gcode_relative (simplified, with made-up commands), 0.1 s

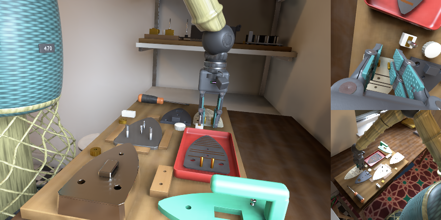R 721 75 45, 1 0 -100, -99 -17 -1, 27. Camera 798 -593 280, -29 90 -31, 94 32 5

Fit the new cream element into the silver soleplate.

G91 G1 X-0.4 Y-0.3 Z7.8 A0.0 B0.0 C0.0 S0.0
